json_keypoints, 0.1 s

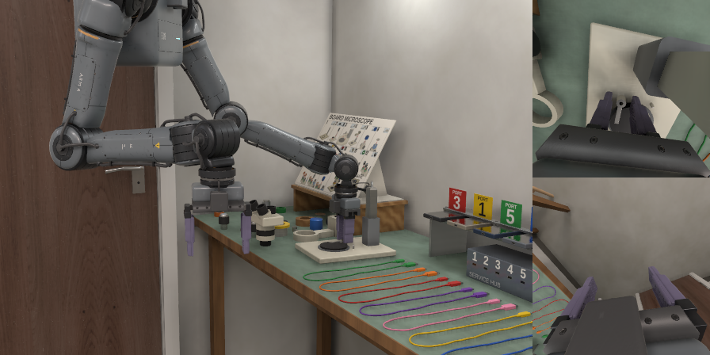R 269 -380 194, 0 0 -100, -96 -27 0, 94. L 510 338 39, 0 0 -100, 45 -89 0, 33. Base. Camera 505 -1591 528, -12 98 -16, 99 12 0
{"right": {"points": [269.7, -379.6, 314.3, 324.4, -364.4, 194.2, 214.5, -394.8, 194.4]}, "left": {"points": [511.0, 337.3, 158.5, 522.3, 314.1, 38.4, 498.6, 361.2, 38.6]}, "base": [0.0, 0.0, 0.000]}

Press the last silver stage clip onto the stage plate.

{"right": {"points": [269.7, -379.5, 314.2, 324.4, -364.4, 194.1, 214.5, -394.8, 194.3]}, "left": {"points": [510.8, 337.3, 170.0, 522.3, 314.1, 49.9, 498.6, 361.2, 50.1]}, "base": [0.1, 0.0, 0.000]}
